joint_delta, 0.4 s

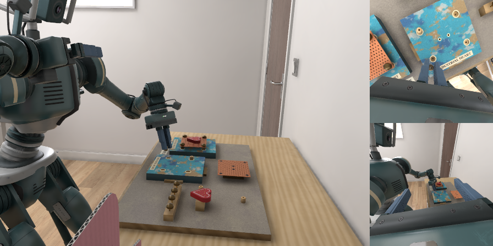R joints 32 44 25 113 -44 93 -39, 322 -258 416, 2 100 -7, 97 -1 24, 110. L joints 23 51 -26 134 -124 97 21, 381 215 84, 29 -17 -94, -52 -86 0, 13. Torso joints 362. Base. Camera 707 -846 458, -23 94 -25, 97 24 2

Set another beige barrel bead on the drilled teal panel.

L480505493502488479486494
